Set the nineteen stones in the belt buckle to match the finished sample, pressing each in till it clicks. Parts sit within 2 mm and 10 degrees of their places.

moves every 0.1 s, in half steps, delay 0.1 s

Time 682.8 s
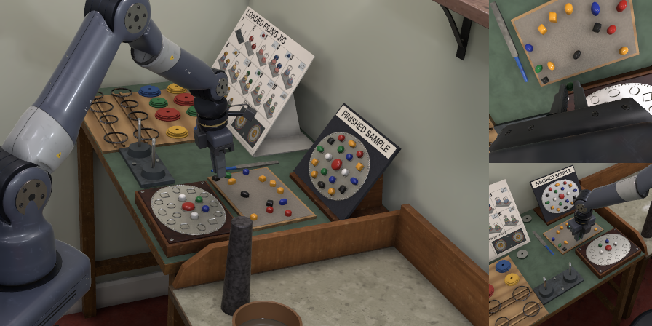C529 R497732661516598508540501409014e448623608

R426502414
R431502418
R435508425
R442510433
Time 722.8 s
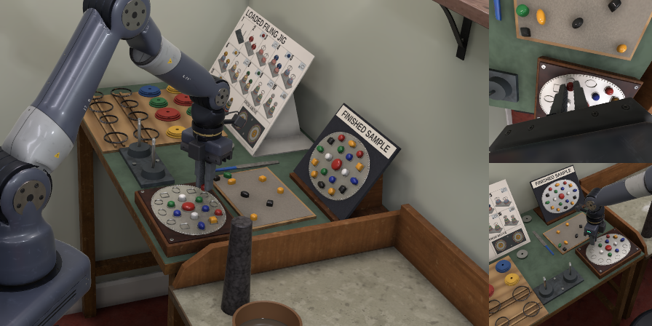C529 R491734648500600500581500441014e448620603

hold
R500510500
R502512499
hold
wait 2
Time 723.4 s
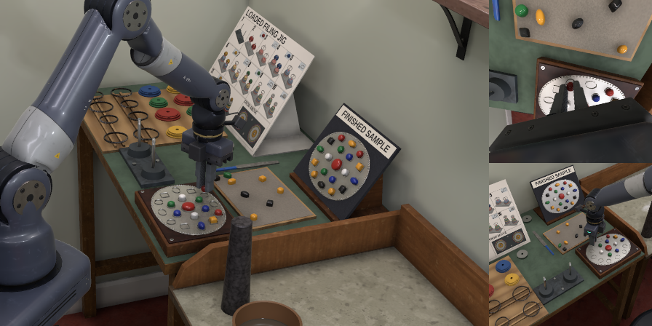C529 R491735648500600500581500441014e449620603

R498512497
R496518498
R497522499
R499520498
R501518497
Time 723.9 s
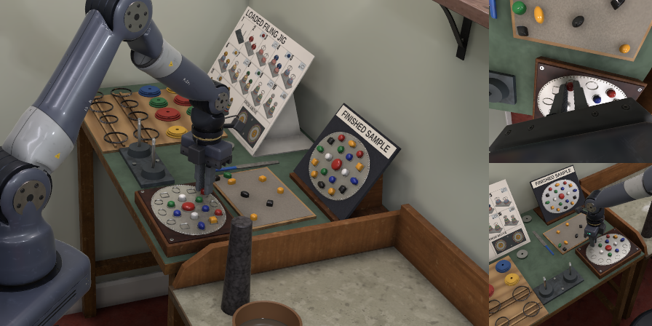C529 R491737648500600500581500441014e449621604

R499516498
hold
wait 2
R499512498
R499510498500500500514
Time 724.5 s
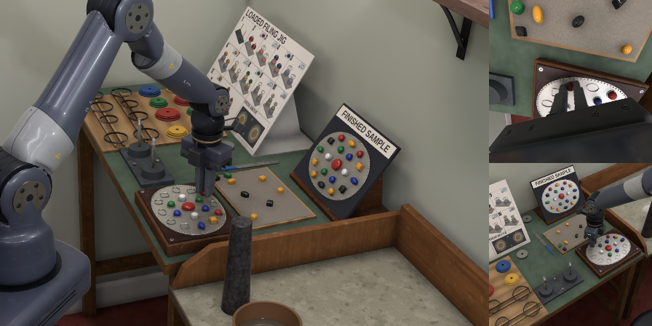C529 R491738648501600500581500441014e450621605

R499510498500500500506
hold
hold
R499504498
R499492498
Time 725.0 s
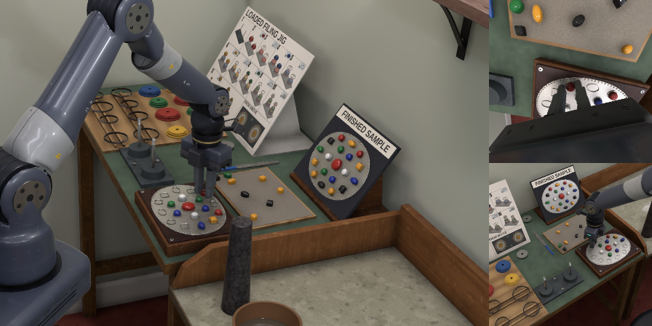C529 R491738648500600500581500441020e450622605

R500480504500502500500
R506484525500508500500
R511496548500514500500
R514504569500518500500
